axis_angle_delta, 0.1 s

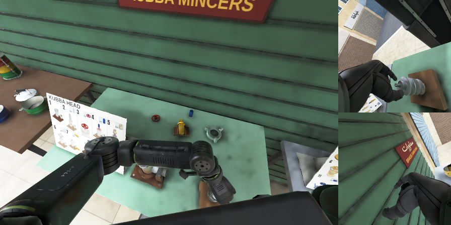R 307 -672 619, 94 -26 -23, -27 -96 0, 37, tips 13 5 105, 13 73 105, 5 37 63, -8 34 55, -18 33 50. L 171 -197 138, 10 -31 -95, 95 30 0, 16, tips 13 -19 104, 13 -57 105, 5 -37 62, -8 -34 55, -18 -33 50. Base. Head -8 52. Camera 126 -14 688, 61 -9 -79, -14 -99 0

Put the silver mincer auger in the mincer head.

right position: 0.0 0.0 0.0; gripper: 3.7; index: 0.0 0.0 0.0; middle: -0.1 0.0 0.0; ring: 0.0 0.0 0.0; little: 0.0 0.0 0.0
left position: 0.0 0.0 0.0; gripper: 0.7; thumb: 0.1 -0.9 -0.2; index: 0.1 0.8 -0.2; middle: 0.0 0.0 -0.1; ring: 0.0 0.0 0.0; little: 0.1 0.0 -0.1
base: 0.0 0.0 0.0
